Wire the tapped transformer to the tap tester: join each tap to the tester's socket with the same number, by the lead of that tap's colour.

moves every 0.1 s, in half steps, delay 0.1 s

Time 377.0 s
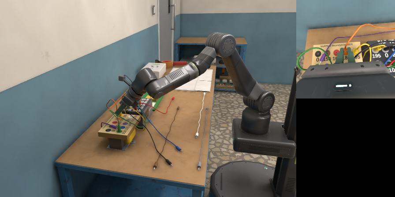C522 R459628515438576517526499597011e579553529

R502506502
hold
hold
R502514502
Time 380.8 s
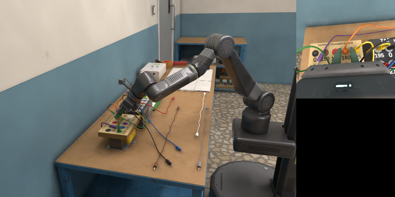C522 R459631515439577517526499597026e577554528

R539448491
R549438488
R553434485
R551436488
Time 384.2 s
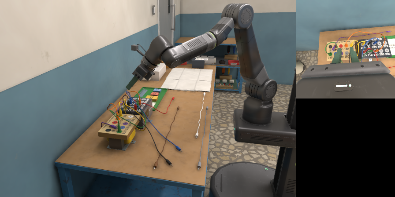C522 R475593510438577517526499597026e594523530

R507498521 B500511500
R509498521 B500512500
R509498525 B500512501
R510496529 B500513501
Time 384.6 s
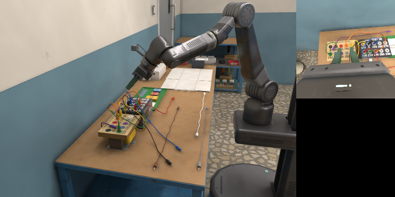C522 R475593510438577517526499597026e595521528

R510496529 B500514500
R510498529 B500515500
R510498529 B500515500
R510498531 B500516500
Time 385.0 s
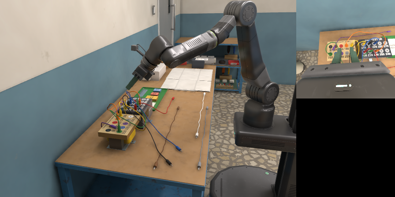C522 R475593510438577517525499597026e595520525

R510498533 B500516500
R510498533 B500517500
R512498533 B500517500
R512496533 B500517500
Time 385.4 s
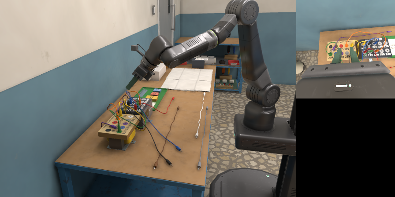C522 R475593510438577517525499597026e595518521

R512498533 B500517500
R510498535 B500517500
R510498535 B500517501
R510498533 B500517501
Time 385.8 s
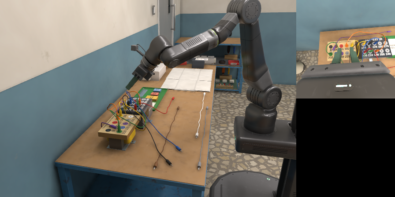C522 R475593510438577517525499597026e596517517

R510498531 B500517500
R510498531 B500516500
R512498531 B500515500
R510498531 B500515500
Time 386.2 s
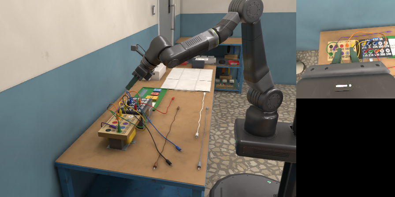C522 R475593509438577517525499597026e596515512

R510498529 B500515500
R509498525 B500514500
R509498525 B500513500
R507498525 B500512500
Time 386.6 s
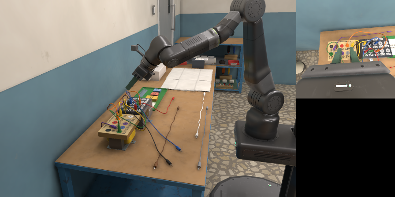C522 R475593509438577517525499597026e596514509

R507498523 B500511500
R507498521 B500510500
R508498519 B500509500
R508498515 B500509501
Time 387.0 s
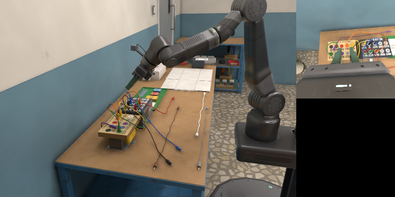C522 R475593509438577517525499597026e596514506

R506498513 B500508501
R503500512 B500506500
R503500510 B500504500
R505498509 B500503500
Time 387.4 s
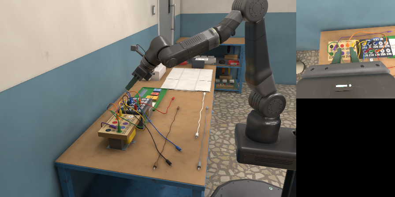C522 R475593508438577517525499597026e596513503

B500502500
R502498504
hold
hold
hold
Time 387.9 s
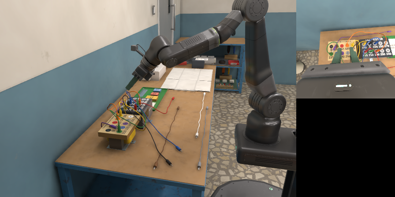C522 R475593509438577517525499597026e596513503

R496502498496504497512
R490506497491510493500
R485512496482518484500
R485512494473524477500
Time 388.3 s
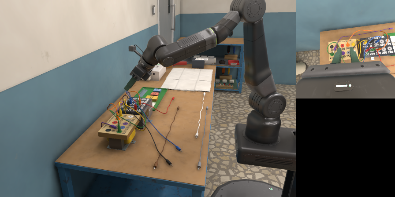C522 R474594508442580516530503595026e594514502

R485514492469530474500
R485512490466534470500
R485512490464534468500
R487510490464534470500
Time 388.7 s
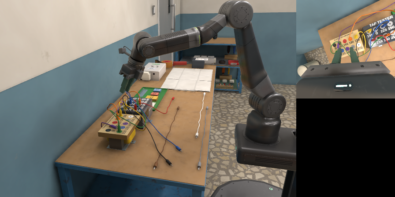C522 R470597506460591508550514585026e583519502

R487510490464534470500
R486508488464534470500
R484508488464534468500
R486506488464534468500
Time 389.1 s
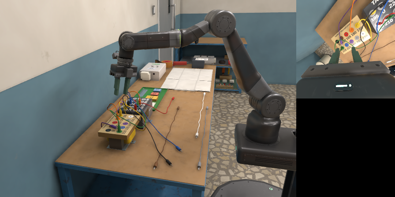C522 R466600503484598487576520561038e569527503

R484508488464536470500
R484506486464536470500
R484506488464534470500
R482508488464532470500
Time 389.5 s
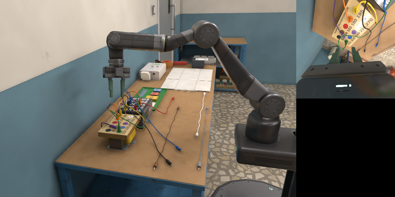C522 R462601500500593463593513534038e556538508

R480512488469528476500
R478516489478522481500
R483514490486514488500
R487514495493506495500
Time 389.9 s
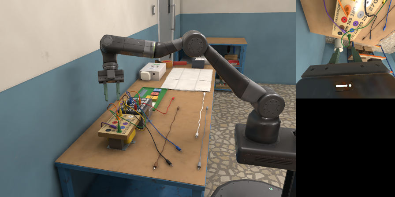C522 R458605498507583445599501514038e547548513

R494506499
hold
hold
hold
R497504508498502500497
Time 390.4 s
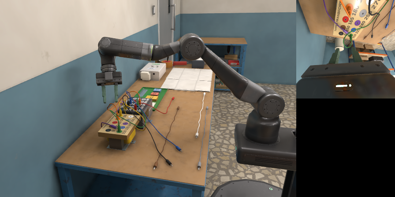C522 R456606497507582443599500512038e544551514

R490510519498506500500
R484520534500508500500
R480528539500506500500
R484540534
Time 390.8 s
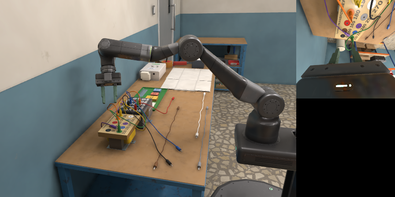C522 R454609501505582443600500509038e543553516

R490550521500498500500
R499552506500492502500
R503552494500488502500
R510542483500486500500
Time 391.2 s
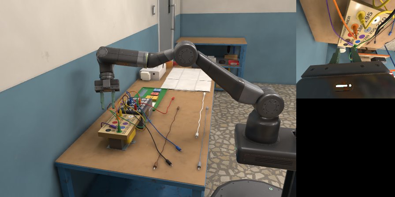C522 R451619506506582442599500510035e539560518

R515534474500486500500
R516524468500486500500
R516520466500486500500
R515516470500488500500
